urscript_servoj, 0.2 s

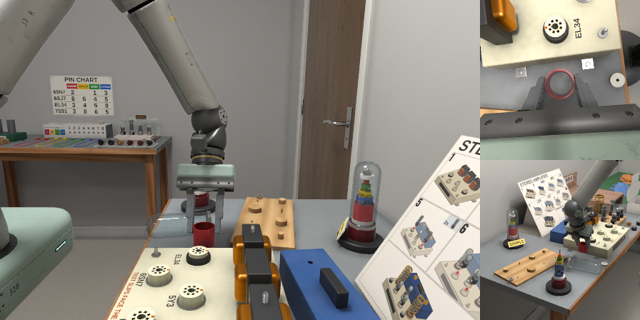R joints -21 28 9 119 -35 54 -31, 419 107 869, -2 -47 -88, -100 5 0, 41. Torso joints 482. Camera 458 -465 1125, 5 98 -21, 100 -4 2
servoj([-0.3720, 0.4968, 0.1570, 2.0809, -0.6051, 0.9490, -0.5487])
rq_move(159)
set_torso([0.482])

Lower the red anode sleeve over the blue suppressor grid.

servoj([-0.4167, 0.4814, 0.1889, 1.9767, -0.4857, 1.1041, -0.4874])
rq_move(169)
